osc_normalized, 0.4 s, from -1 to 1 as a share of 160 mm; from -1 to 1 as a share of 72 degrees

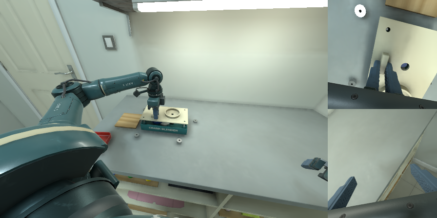R 451 -203 153, 69 -18 -70, -26 -96 -1, 110. L 433 372 95, 1 -1 -100, 87 49 0, 11. Base. Head 39 34. Camera 99 55 444, 65 52 -56, 62 -78 0

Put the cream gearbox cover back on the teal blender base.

[0.000, 0.000, 0.000, 0.000, 0.000, 0.000, -1.00, -0.007, -0.005, -0.027, 0.000, 0.000, 0.000, 1.00, 0.000, 0.000, 0.000, 0.000, 0.000]
